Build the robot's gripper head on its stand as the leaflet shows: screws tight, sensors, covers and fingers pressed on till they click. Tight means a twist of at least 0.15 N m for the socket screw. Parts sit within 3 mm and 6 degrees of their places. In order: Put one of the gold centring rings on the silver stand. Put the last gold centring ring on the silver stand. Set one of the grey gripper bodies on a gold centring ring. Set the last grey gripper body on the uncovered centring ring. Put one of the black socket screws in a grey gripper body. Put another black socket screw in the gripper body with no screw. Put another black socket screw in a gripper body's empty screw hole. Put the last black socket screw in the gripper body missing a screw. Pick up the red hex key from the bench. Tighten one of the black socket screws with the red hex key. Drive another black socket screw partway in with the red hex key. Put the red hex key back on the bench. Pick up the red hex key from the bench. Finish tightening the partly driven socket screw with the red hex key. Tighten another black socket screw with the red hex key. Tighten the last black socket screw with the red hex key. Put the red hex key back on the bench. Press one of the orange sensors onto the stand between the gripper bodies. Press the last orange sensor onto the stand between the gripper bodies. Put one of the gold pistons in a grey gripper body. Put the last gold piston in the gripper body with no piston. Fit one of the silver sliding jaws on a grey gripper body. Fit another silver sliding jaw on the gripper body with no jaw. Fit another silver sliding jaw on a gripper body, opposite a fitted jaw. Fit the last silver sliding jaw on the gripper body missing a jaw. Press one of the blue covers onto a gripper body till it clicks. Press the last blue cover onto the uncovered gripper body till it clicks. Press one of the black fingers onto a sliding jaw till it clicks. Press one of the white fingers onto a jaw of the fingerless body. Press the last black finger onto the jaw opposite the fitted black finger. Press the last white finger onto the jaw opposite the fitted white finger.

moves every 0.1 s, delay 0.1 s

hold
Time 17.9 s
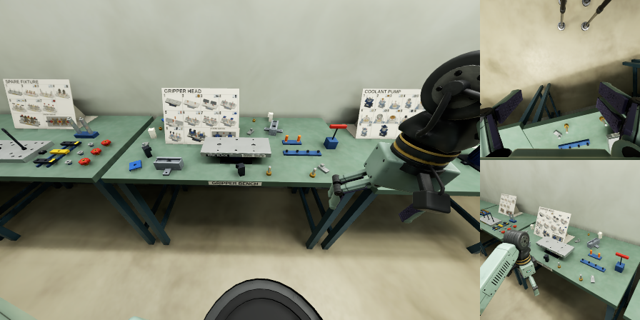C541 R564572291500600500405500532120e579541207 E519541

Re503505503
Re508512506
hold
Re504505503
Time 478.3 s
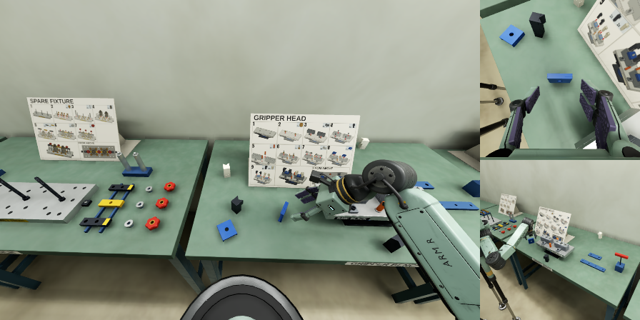C541 R547609317451582529551500586072e584590214 E501541

R504499498504500508500
R502500499502500504500
hold
hold
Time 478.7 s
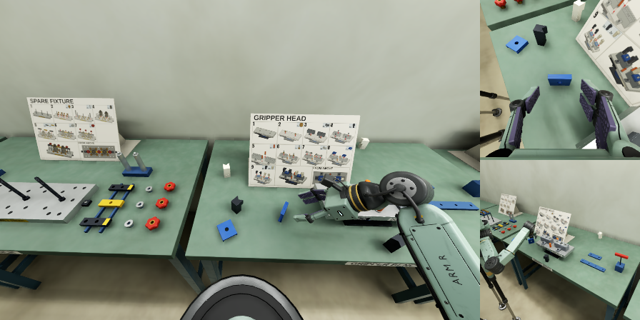C541 R548609316444577533551500586072e582595212 E501541

R498503501
R496506502
R495508502
R495507503
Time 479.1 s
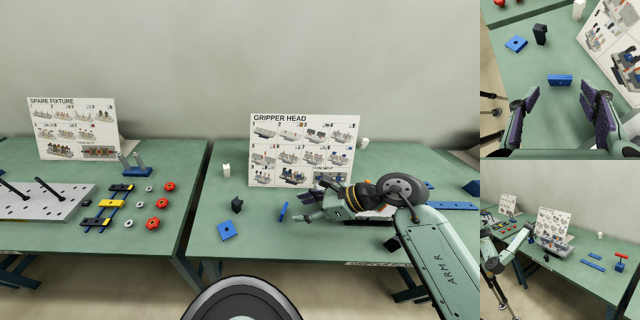C541 R547611316445577532551500586072e582596212 E501541

R493509504
R491511505
R491512505
R492512505
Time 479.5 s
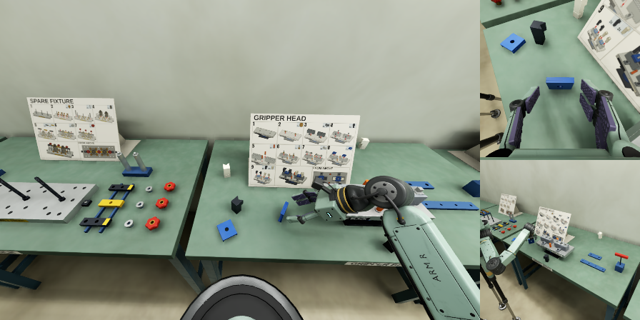C541 R544615318445577532551500586072e582598213 E501541

R492512505
R491511505
R493509504
R495506502
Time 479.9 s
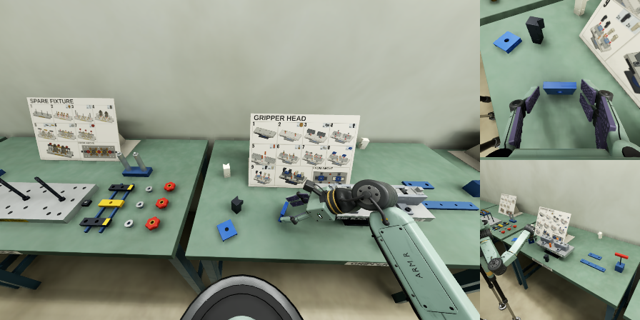C541 R540620321445577532551500586072e582601215 E501541

R498503501
hold
hold
R500500500500500500460
R500500500500500500460
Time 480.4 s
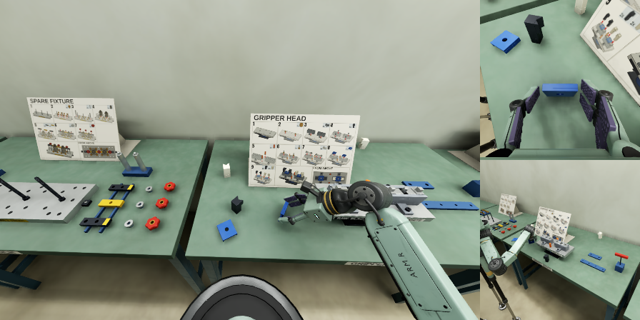C541 R539621321445577532551500586072e582601215 E501541

R500500500500500500460
R500500500500500500460
R500500500500500500460
R500500500500500500490
